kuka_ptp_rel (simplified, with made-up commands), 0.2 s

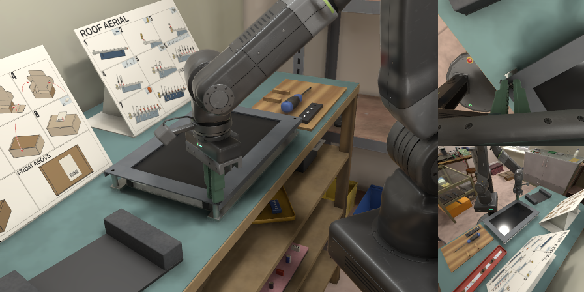R joints -78 24 106 0 51 156, 198 354 58, 0 0 -100, 98 21 0, 7. Torso joints 354. Base. Camera -507 599 549, 83 -30 -47, -36 -93 -4

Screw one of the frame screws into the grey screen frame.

PTP_REL {A1 0.04, A2 0.02, A3 -0.03, A4 0.06, A5 0.02, A6 9.63}
GRIP(16.9)
